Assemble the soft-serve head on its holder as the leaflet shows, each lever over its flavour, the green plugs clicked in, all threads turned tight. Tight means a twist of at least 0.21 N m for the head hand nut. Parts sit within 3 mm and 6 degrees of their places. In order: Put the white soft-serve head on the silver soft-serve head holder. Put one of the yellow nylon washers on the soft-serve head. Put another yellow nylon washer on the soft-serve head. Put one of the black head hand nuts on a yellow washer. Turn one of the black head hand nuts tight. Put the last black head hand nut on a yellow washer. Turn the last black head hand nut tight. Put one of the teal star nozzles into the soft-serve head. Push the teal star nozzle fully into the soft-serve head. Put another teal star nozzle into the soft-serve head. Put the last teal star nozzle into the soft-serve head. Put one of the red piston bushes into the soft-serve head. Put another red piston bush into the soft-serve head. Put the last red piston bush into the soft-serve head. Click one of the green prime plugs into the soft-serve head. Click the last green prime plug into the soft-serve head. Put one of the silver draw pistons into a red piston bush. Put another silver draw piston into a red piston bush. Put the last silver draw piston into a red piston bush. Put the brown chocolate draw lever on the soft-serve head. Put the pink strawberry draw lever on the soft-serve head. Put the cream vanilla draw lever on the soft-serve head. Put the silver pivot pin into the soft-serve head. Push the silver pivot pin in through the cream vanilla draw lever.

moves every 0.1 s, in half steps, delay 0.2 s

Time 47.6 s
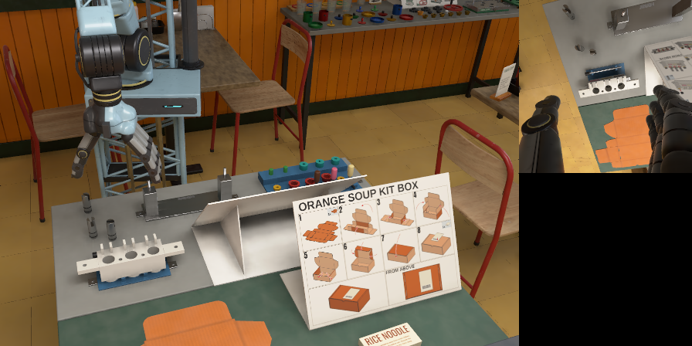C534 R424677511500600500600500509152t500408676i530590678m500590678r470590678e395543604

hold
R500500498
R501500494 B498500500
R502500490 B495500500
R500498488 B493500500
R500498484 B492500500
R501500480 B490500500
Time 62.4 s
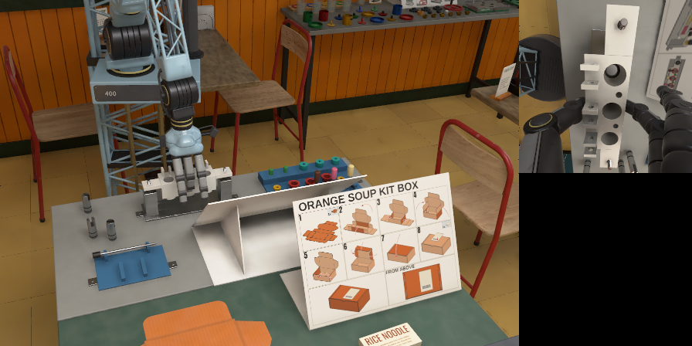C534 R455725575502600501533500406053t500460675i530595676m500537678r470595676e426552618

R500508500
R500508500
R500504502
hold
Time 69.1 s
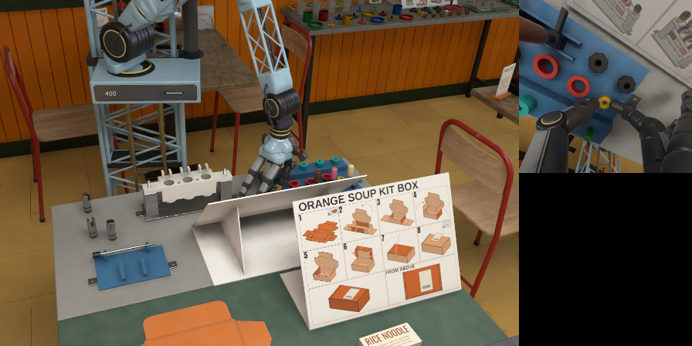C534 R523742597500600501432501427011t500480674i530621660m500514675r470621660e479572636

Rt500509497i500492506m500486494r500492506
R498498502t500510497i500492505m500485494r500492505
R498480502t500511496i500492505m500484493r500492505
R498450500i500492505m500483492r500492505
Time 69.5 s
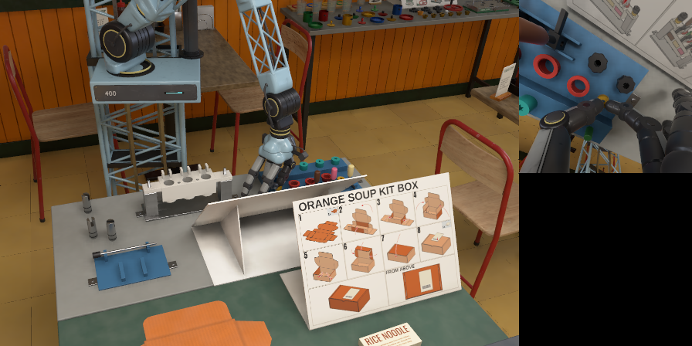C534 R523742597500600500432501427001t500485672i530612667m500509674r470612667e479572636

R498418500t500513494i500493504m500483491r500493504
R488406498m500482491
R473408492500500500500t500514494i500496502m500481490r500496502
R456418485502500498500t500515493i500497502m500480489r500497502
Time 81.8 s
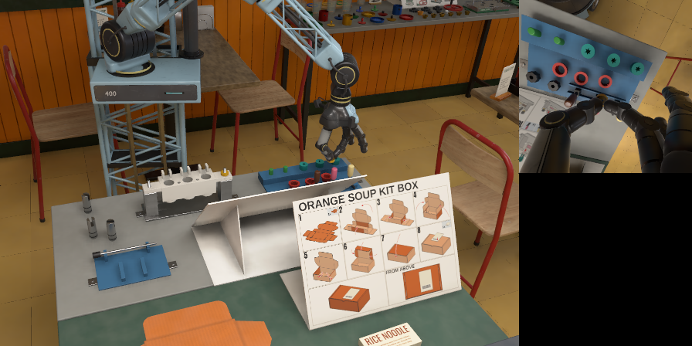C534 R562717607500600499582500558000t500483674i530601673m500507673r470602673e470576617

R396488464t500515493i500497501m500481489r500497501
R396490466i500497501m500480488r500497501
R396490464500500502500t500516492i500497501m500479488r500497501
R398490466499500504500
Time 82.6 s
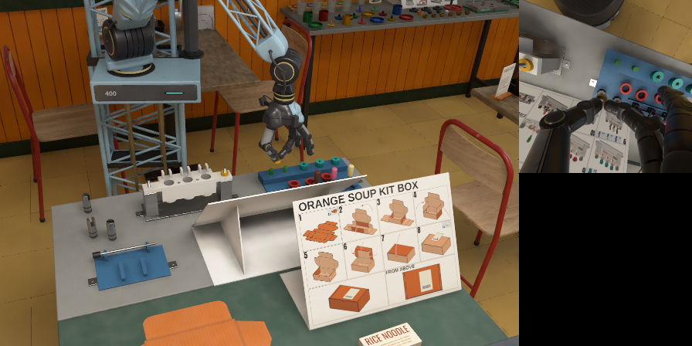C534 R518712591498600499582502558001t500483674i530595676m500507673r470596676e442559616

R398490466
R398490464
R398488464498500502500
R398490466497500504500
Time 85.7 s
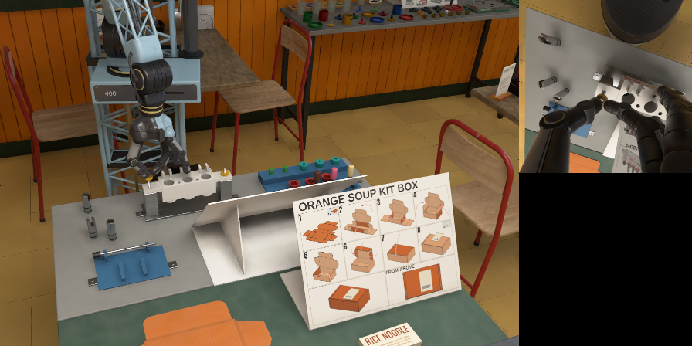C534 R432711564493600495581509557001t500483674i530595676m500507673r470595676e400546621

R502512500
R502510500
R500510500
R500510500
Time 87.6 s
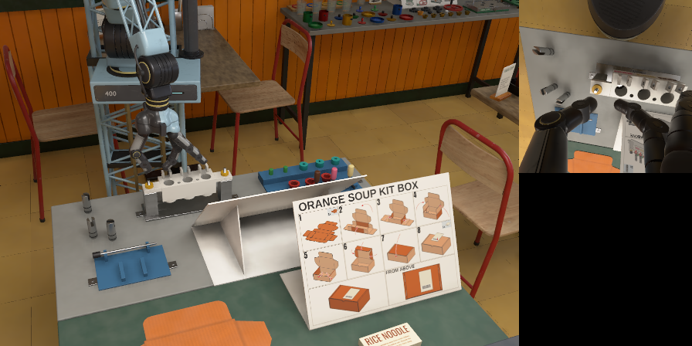C534 R438707565493600495594508534032t500472676i530621661m500527678r470625657e404544625

R529502507498536498500i500503497
R529500509498538498500i500503497
R529500507498538498500i500506494
R529502507498536498500
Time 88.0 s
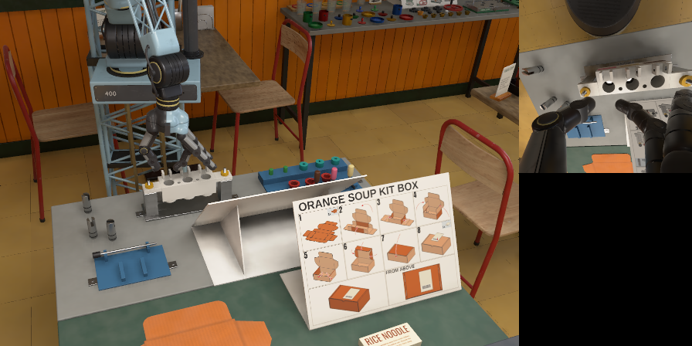C534 R445707566493600496600507507034t500470676i530618663m500527678r470625657e410544626

R529502507498536498500
R529502507498536498500
R531500507499536496500
R529500507498536498500
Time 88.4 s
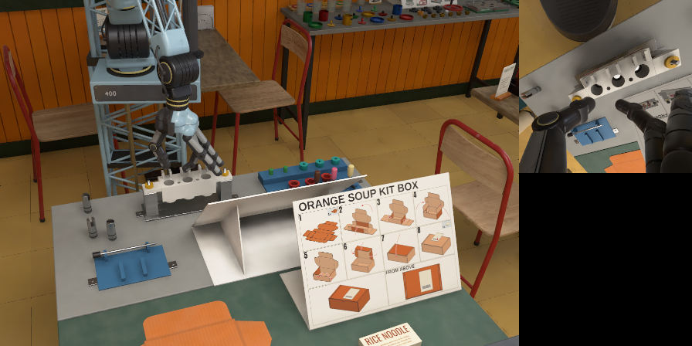C534 R451708568494600496598505479034t500470676i530619662m500527678r470625657e415545626

R529502507498538498500
R531502507498538498500
R529502507498536498500
R529502507498536498500
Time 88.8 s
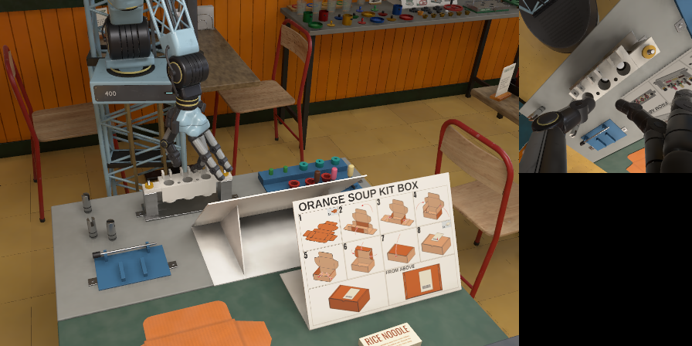C534 R458708569494600496588503452034t500470676i530619662m500527678r470625657e420545627

R529502507498536498500
R529500507498538498500
R529500507498538498500
R531502507498536498500
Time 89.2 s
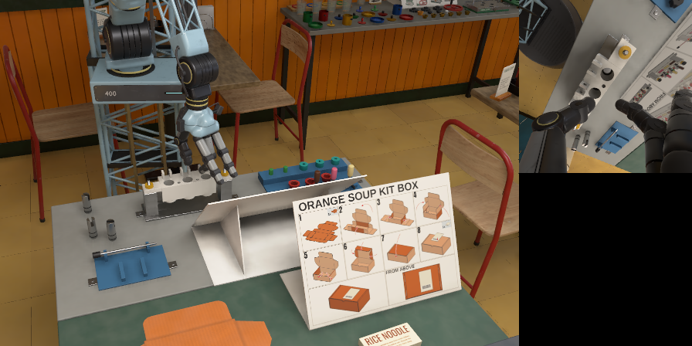C534 R464708571495600497571501430034t500470676i530619662m500527678r470625657e425546628

R531502507498536498500
R529502507498536498500
R529500507498536498500
R529502507500538498500
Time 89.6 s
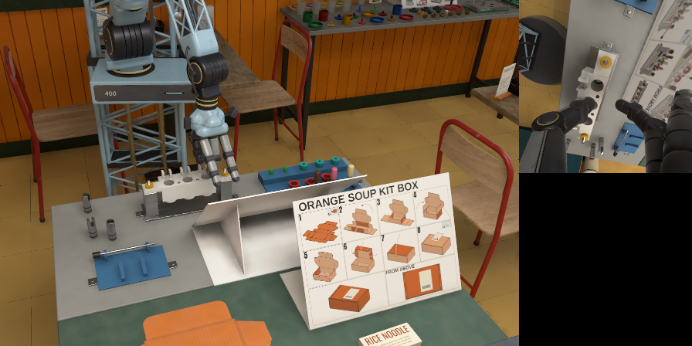C534 R471709572495600497548499412034t500470676i530619662m500527678r470625657e430547629

R529502509500538498500
R529502507498536498500
R529500507498536498500
R531502507498536498500
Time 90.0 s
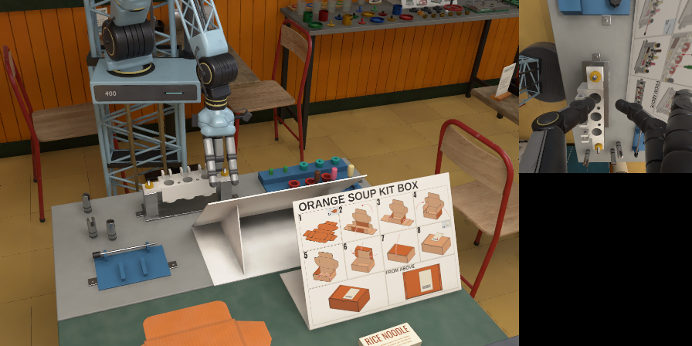C534 R477709574496600498522499402034t500470676i530619662m500527678r470625657e435548631

R529502507500538498500
R529502507500538498500
R530500505498536498500
R531500507498536498500
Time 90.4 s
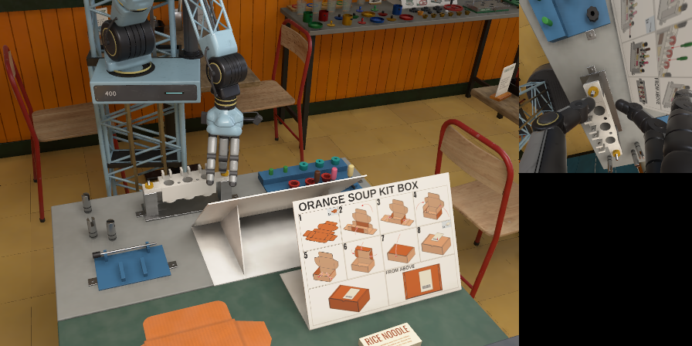C534 R484709575497600498493498400034t500470676i530619662m500527678r470625657e440549632

R529502509500536500500
R529502507500536500500
R530502505498538498500
R529500507498538498500
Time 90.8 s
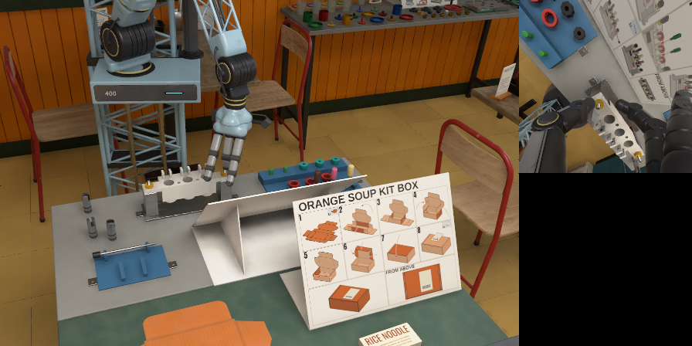C534 R490710577497600498466497406034t500470676i530619662m500527678r470625657e446550634

R529502509500536498500
R531502507500536498500
R530502505500538498500
R529502507500538500500
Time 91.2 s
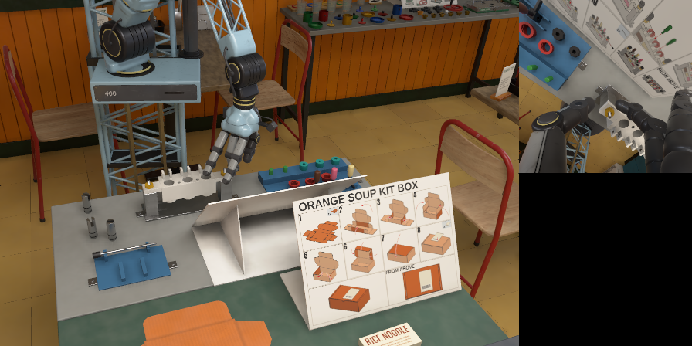C534 R497710578498600499441498419034t500470676i530619662m500527678r470625657e451552637

R529502507500536500500
R531500507498536498500
R529500507498536498500
R529502509500536500500
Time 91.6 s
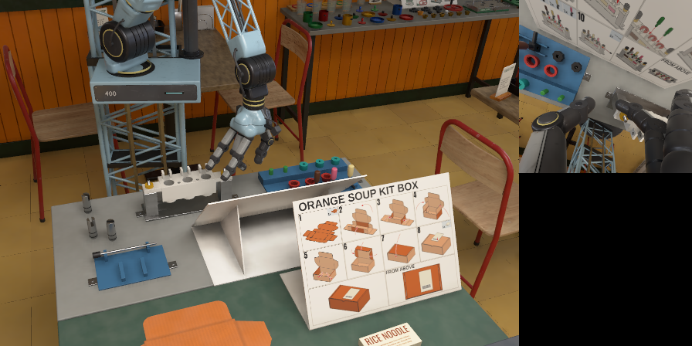C534 R504710580498600499421498439034t500470676i530619662m500527678r470625657e456554639

R529502507500538500500
R531502507500538498500
R529502507500536498500
R527506506500536500500
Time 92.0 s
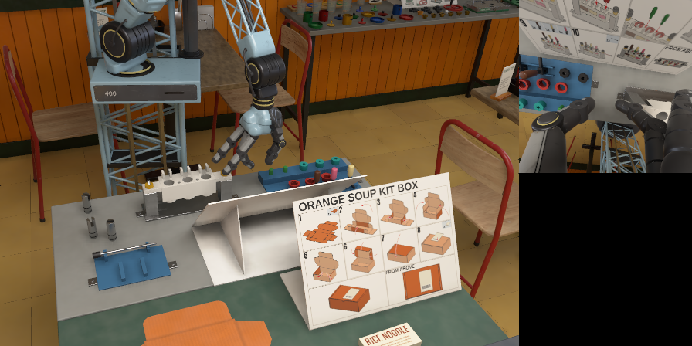C534 R510711581498600499407498464034t500470676i530619662m500527678r470625657e462556642

R529508507500536500500
R529510507500538498500
R530516505500538498500
R531524507500536500500
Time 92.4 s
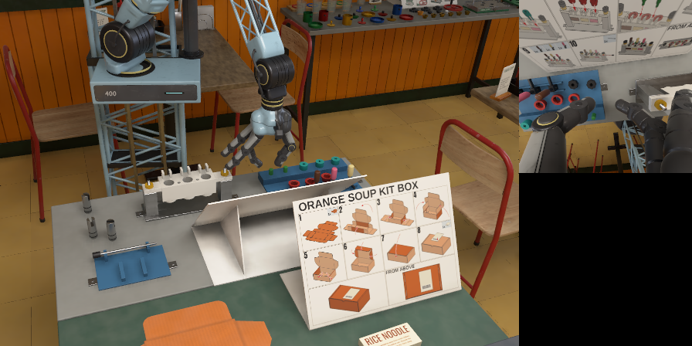C534 R517712583499600500400499491034t500470676i530619662m500527678r470625657e468559645

R529536507500536500500
R525540506500532498500
R514524502498518498500
R504506501
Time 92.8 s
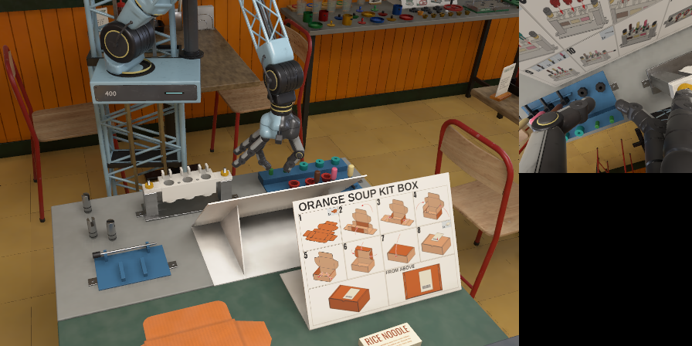C534 R523718584499600500402499519034t500470676i530619662m500527678r470625657e476565646

R498498502
hold
hold
R504536501500504500500
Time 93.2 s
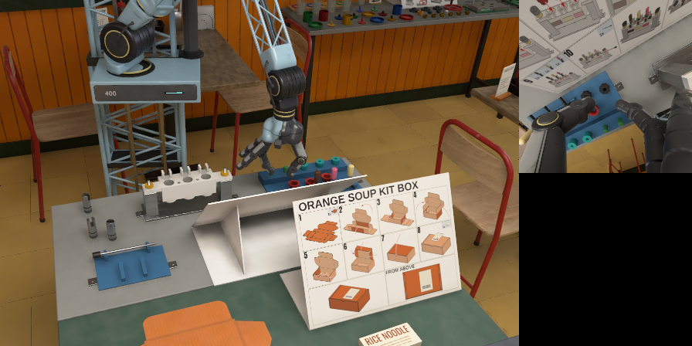C534 R524720584500600500403500524034t500470676i530619662m500527678r470625657e476565646

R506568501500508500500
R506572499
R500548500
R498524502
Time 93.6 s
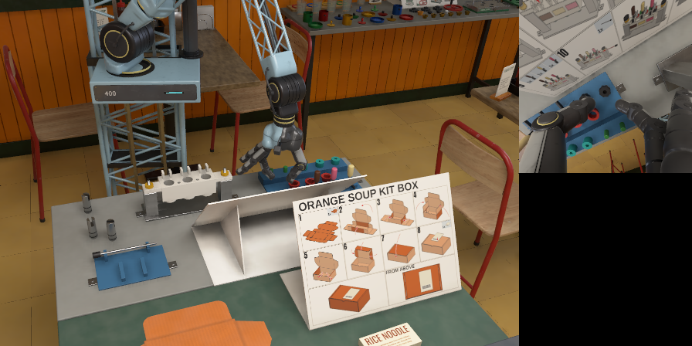C534 R525730584499600500404499527034t500470676i530619662m500527678r470625657e482572643

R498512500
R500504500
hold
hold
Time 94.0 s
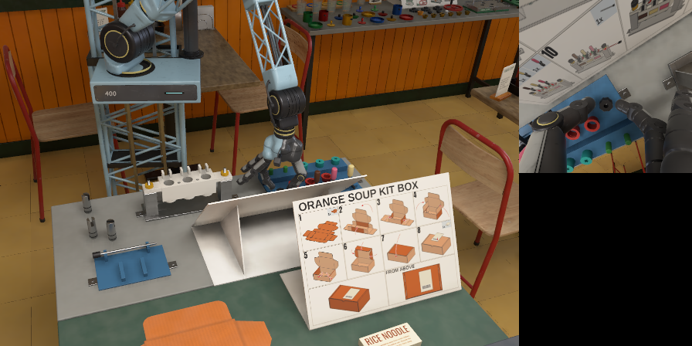C534 R525735584500600500404500527034t500470676i530619662m500527678r470625657e483574642

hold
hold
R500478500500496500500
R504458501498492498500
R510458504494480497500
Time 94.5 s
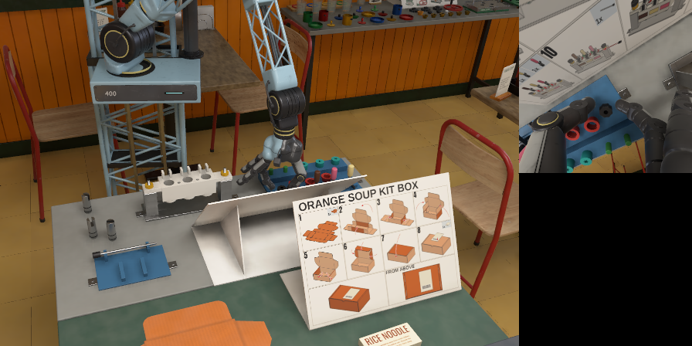C534 R525735585500600500404500527034t500470676i530619662m500527678r470625657e483573642

R513474506492470497500
R519486505491464495500
R519492507491464495500
R517496507488464496500
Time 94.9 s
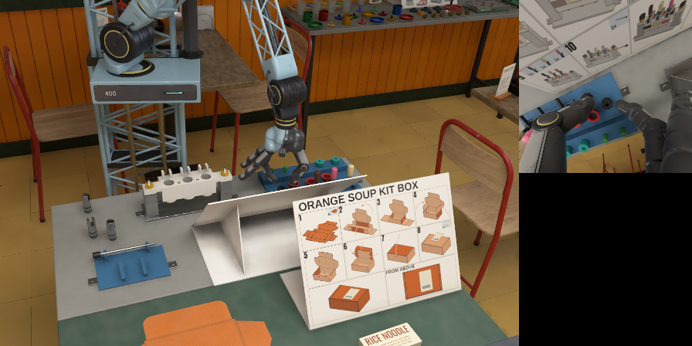C534 R528727585503600496401503510034t500470676i530619662m500527678r470625657e479568645

R519500507488464498500
R519502507488464498500
R517502505488464498500
R517504507488464498500
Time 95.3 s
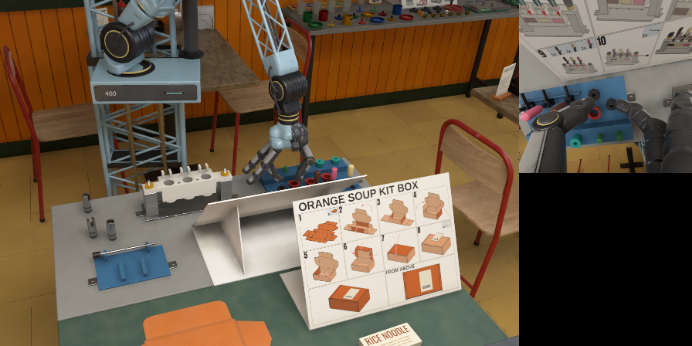C534 R532727587507599489402505482034t500470676i530619662m500527678r470625657e478566646

R519508507488466498500
R517514507486466498500
R515520506486468500500
R511526506490476500500
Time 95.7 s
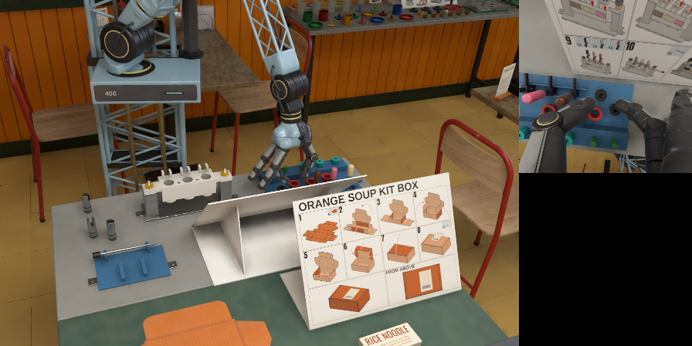C534 R537728587512598483410503456034t500470676i530619662m500527678r470625657e478567646

R510530504494486499500
R502522498
R500510500
R500502500500500500500
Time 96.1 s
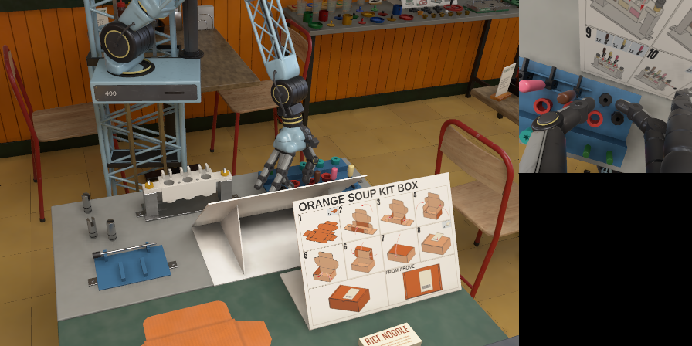C534 R539734588515597479418500442034t500470676i530619662m500527678r470625657e481570646

hold
hold
hold
hold
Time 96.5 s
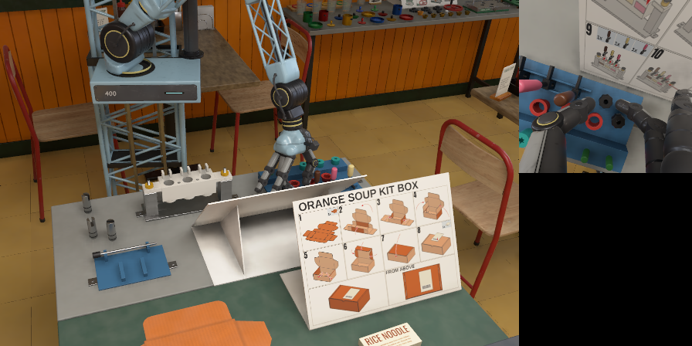C534 R539735588515597479419500442034t500470676i530619662m500527678r470625657e482570646

R498516500
R498530500
R498536500
R498532500
R500518500
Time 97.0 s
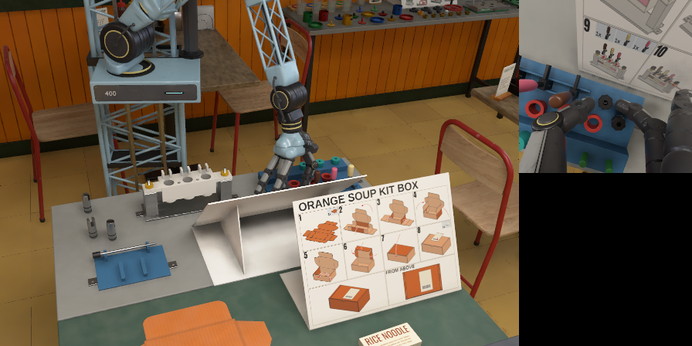C534 R539739588515597479418500442034t500470676i530619662m500527678r470625657e484573644

hold
R500506502t500497501
Rt500501501m500497500
Rt500503501m500496501
